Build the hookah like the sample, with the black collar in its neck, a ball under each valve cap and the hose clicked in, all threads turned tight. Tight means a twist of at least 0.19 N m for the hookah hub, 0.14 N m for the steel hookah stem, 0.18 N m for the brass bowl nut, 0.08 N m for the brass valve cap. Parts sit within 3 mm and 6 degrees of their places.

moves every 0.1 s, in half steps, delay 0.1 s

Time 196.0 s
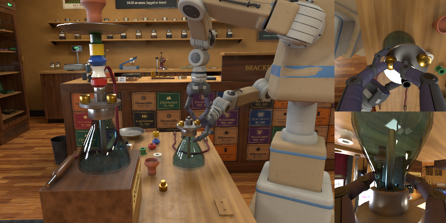C512 R524585497432546443564500423048t500467646i500532646e624543556 L532561491500600500402500519008t500513645i500488646e525458447

L503500497500612500500e503498503
L503500500500610500500
L504500499500610500500e501504504
L506500500500610500500e500504503
L506500500500610500500
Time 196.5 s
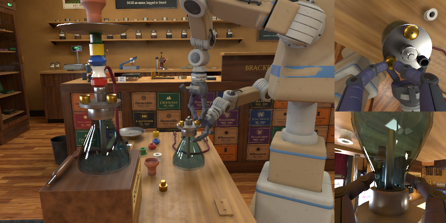C512 R524585497432546443564500423048t500467646i500532646e624543556 L531561491499600500461499592008t500513645i500488645e526457448

L506500500500610500500e498506501
L507500499499608498500
L507500499499610498500e497512503
L507502499500612500500
L507502499500610500500e498510504
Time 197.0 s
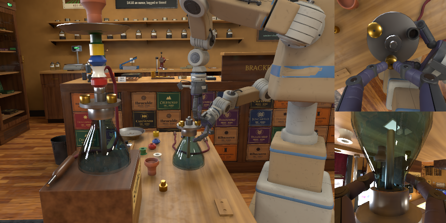C512 R524584496432546443565500424048t500467646i500532646e624543556 L531561491500600501554500584008t500513645i500488645e526456448

L507502499500610500500
L507502499499610498500
L506502498497608500500
L506502498498602501500
L506502498500592500500
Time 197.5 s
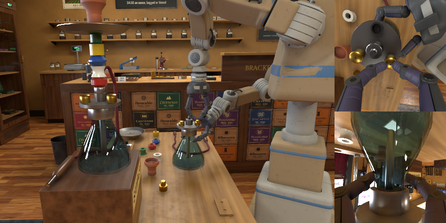C512 R524584497432546443564500423048t500467646i500532646e624543556 L531561491499600500599501513008t500511644i500487646e527455449

L505502496499558498500
L505502496499524498500
Lt500496499i500512496
hold
L502498499500500500500
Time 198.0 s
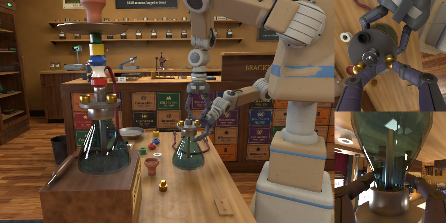C512 R524584497432546443564500423048t500467646i500532646e624543556 L531561491499600501597501478008t500510644i500486646e528453450

hold
hold
Li500511495
L502498499500500500500
hold
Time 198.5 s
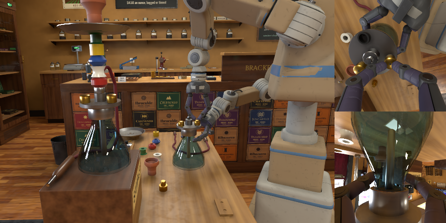C512 R524585497432546443564500423048t500466646i500532646e624543556 L531561491500600501597501477007t500510644i500487646e528453450

Li500511495
Lt500500499i500505498
hold
hold
hold
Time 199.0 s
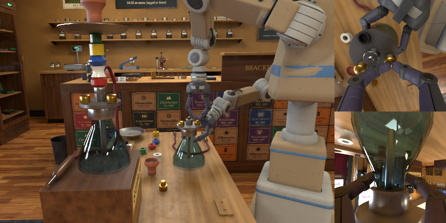C512 R524585497432546443564500423048t500467646i500532646e624543556 L531561491500600501597501477001t500511644i500493643e528453450

L502498499i500499501
L505500496500498500500t500502501i500496501
L506502495t500505502i500492503
Lt500507502i500490503
Li500490503
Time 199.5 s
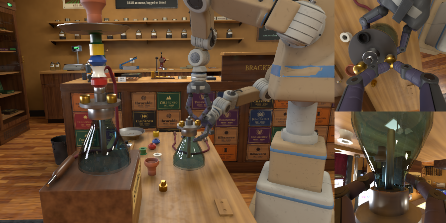C512 R524585497432546443564500423048t500467646i500532646e624543556 L532561491500600501597501478008t500515645i500490644e528453450

Li500489504
L500500497500490500500i500488504
L500496497500466500500i500487504
L502494499500438500500i500487504
L503494500500410500500i500494502e482530489
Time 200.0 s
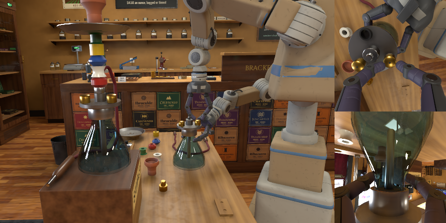C512 R524585497432546443564500423048t500467646i500532646e624543556 L532561491500600501600500500023t500518646i500479647e528454449

L502496499500390500500i500502499
L500498497500384500500i500505499
L502498499500382500500
L504498499500384500500
L504498499500382500500
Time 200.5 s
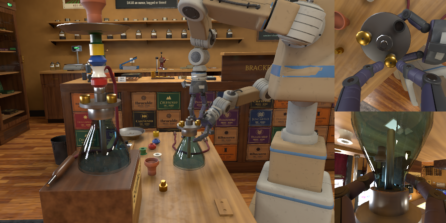C512 R524585497432546443564500424048t500467646i500532646e624543556 L532560491500600500554500584020t500518646i500482647e524461446

L502496499500382500500
L502498499500382500500e495516497
L502498499500382500500
L503498500500382500500e497510500
L502498499500384500500
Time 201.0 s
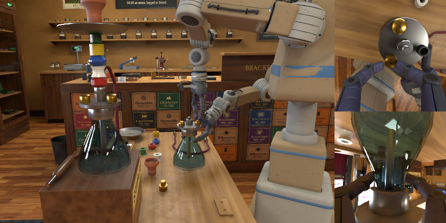C512 R524585496432546443565500424048t500467646i500532646e624543556 L532560491500600500453500588020t500518646i500482647e522465444

L503496500500386500500
L502498499500384500500
L503498500500382500500e500510503
L503498500500384500500e501494502
L502496499500386500500e504492505
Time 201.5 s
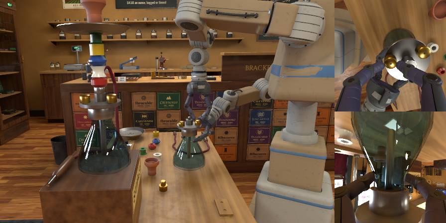C512 R524585496432546443565500424048t500467646i500532646e624543556 L532560491500600500400500504020t500518646i500482647e521467444

L503498500500386500500
L502498499500384500500e500498500
L502498499500384500500
L503496500500384500500e499500498
L503498500500382500500e500494500
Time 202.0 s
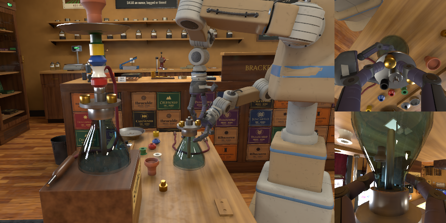C512 R524585496432546443565500424048t500467646i500532646e624543556 L532560491500600500446500416020t500518646i500482647e521468444

L503498500500384500500
L502498499500382500500e499500498
L502498499500386500500e499500498
L503500500500390500500
L503504500500408500500
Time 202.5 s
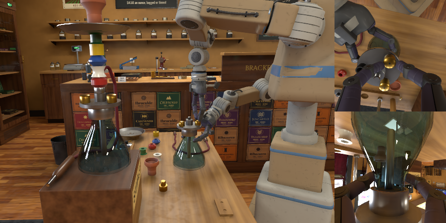C512 R524585496432546443565500424048t500467646i500532646e624543556 L532560491500600500543500410020t500518646i500482647e521468444

L502504499501448502500
L502500499501480502500
hold
hold
hold
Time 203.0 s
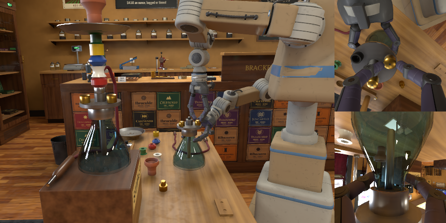C512 R524585496432546443565500424048t500467646i500532646e624543556 L532561491500600500563501422020t500518646i500482647e521470444

L502498499500502500500t500498500i500503500
Lt500495500i500506500
L502498499499504498500e504496507
L502498499499508498500t500495500i500501499e504496507
L503500500500528500500t500499499i500504498e501492502
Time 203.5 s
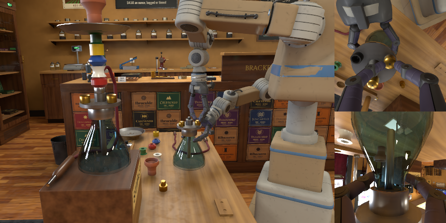C512 R524585496432546443564500424048t500467646i500532646e624542556 L532561491500600500560500420013t500514646i500484648e521469444

L503500497501552502500t500497498i500509496
Rt500525493i500467489 L503498500500580500500t500497498i500511496
L503498497500598500500t500496499i500510497
L503500497500606500500i500510497
L505500496500610500500t500497499i500511497e508480509
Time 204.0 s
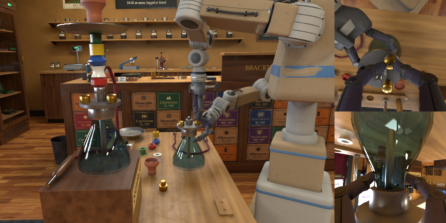C512 R524585497432546443564500423048t500467646i500532646e624543556 L531561491500600501496501400009t500512645i500486646e522466444

L505500496498610501500t500496499i500512496
L503500497498608501500t500495498i500513495
L503500497498608501500
L503500497499610498500
L503500497499608498500e509480508
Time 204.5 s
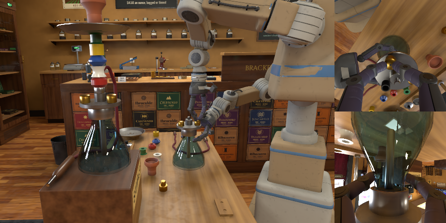C512 R524585497432546443564500423048t500467646i500532646e624543556 L532561491500600500415500448008t500512645i500487646e524461446

L503500497500608500500i500512495
L503500497500610500500
L503500497500608500500
L503500497500610500500e504500507
L503500500500610500500
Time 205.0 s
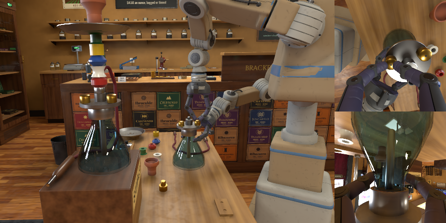C512 R524585497432546443564500423048t500467646i500532646e624543556 L532561491500600500405500531008t500512645i500488646e526458448

L503500500500608500500e500504503
L504500499500608500500
L504500499500608500500e501504504
L506500500500608500500e498506501
L506500500499608498500
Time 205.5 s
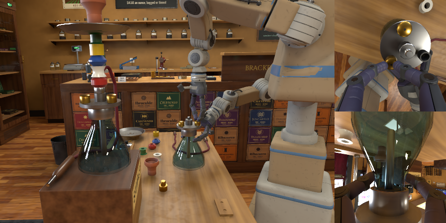C512 R524585497432546443564500424048t500467646i500532646e624543556 L531561491499600500470500596008t500513645i500488646e526457448

L506500500499610498500e497506500
L507502499500608500500
L507502499500610500500e497506500
L507502499499608498500
L507502499499608498500e500504503
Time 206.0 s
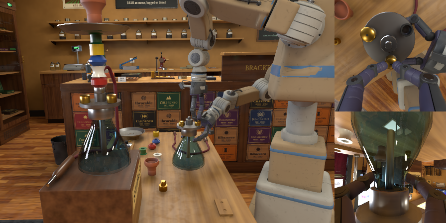C512 R524584496432546443565500424048t500467646i500532646e624543556 L531561491500600500569500572007t500512645i500488646e526457448

L507502499499610498500e497512503
L506502498499608498500
L506502498500602500500
L506502498500590500500
L507502496499556498500
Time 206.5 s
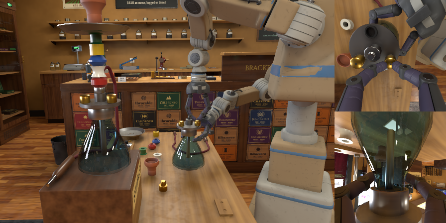C512 R524584497432546443564500423048t500467646i500532646e624543556 L531561491499600501599501490007t500511644i500487646e527456449

L505502496499522498500
L505502496
hold
L502498499500500500500
hold
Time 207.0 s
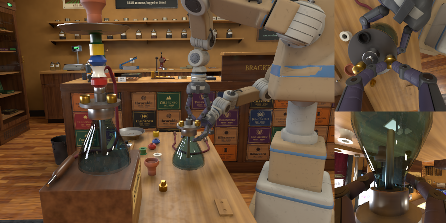C512 R524584497432546443564500423048t500467646i500532646e624543556 L531561491500600500598500480007t500510644i500487647e527455449

hold
hold
L502498499500500500500
hold
Lt500498499i500510496
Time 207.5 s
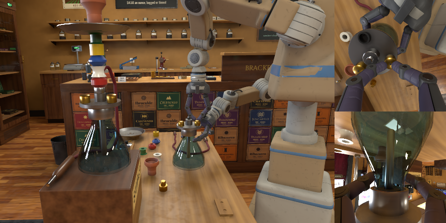C512 R524585497432546443564500423048t500467646i500532646e624543556 L531561492500600501598500479007t500510644i500487647e527455449

Lt500499500i500508497
hold
L503498497t500499500i500506497
L506500495t500503501i500501499
L508502494t500506501i500496500
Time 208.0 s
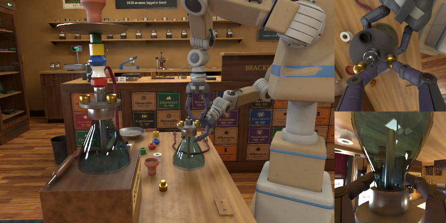C512 R524585497432546443564500423048t500467646i500532646e624543556 L531561491500600501598500480006t500511645i500488646e527455449

Lt500507501i500495501
Li500495501
Li500496501
L503496500499482498500
L503490500499456498500i500499500
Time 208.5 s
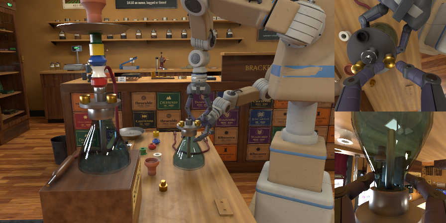C512 R524585497432546443564500423048t500467646i500532646e624543556 L532562491500600500599500484020t500518646i500482647e527456449

L500490500500424500500
L500494500500400500500i500501500
L503496500500388500500
L503496500500386500500
L503498500498384501500
